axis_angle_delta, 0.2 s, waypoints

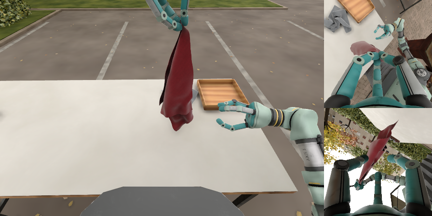R 487 -218 995, 25 96 -9, -97 25 0, 51, tips 0 -34 147, 29 17 147, -29 17 147. L 510 -42 1285, 1 -58 -82, -15 -81 57, 0, tips 0 9 148, 4 -2 146, -5 -6 148. Base. Head 0 45. Camera 107 -1 1397, 71 0 -71, 0 -100 0

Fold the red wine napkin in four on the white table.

right position: 0.0 0.0 0.0; rotation: -0.18 0.38 -0.91 0.2; gripper: 5.2; thumb: 0.0 0.0 0.0; index: 0.0 0.0 0.0; middle: -0.1 0.0 0.0
left position: 0.0 0.0 0.0; rotation: 0.20 -0.57 -0.79 0.7; gripper: 1.2; thumb: 0.0 -1.9 -1.0; index: -1.7 1.0 -1.2; middle: 2.1 1.4 -1.5
base: 0.0 0.0 0.0
head: 0.1 0.0
